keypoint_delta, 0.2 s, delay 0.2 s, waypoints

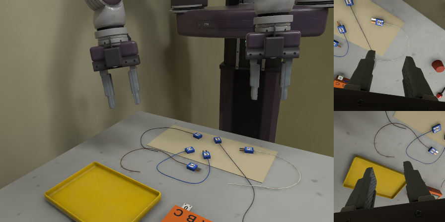R -107 205 531, 9 98 -17, 99 -8 7, 45. L 201 196 504, 0 99 -12, 97 -3 -25, 45. Camera 356, -2 41 91, 100 6 0

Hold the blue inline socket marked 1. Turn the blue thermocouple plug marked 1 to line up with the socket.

R560550481543487447526489504 L444556565502496487498495464
